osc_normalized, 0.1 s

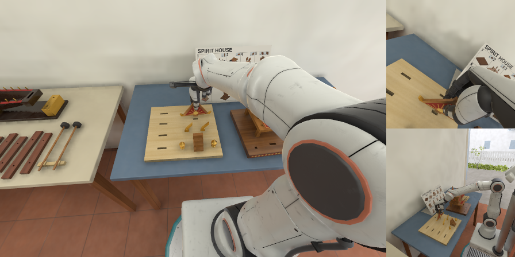R 580 99 101, 0 0 -100, 100 1 0, 3, tips 21 54 177, 34 78 178, 9 79 178, -14 59 80, -31 59 73. Base. Head -4 51. Camera 17 151 615, 63 -4 -78, -7 -100 0

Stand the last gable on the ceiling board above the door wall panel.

[0.000, 0.000, 0.000, 0.000, 0.000, 0.000, 1.00, 0.000, 0.000, 0.000, 0.000, 0.000, 0.000, 0.000, 0.000, 0.000, 0.000, 0.000, 0.000, 0.000, 0.000, 0.000, 0.000, 0.000, 0.000, 0.000, 0.000]
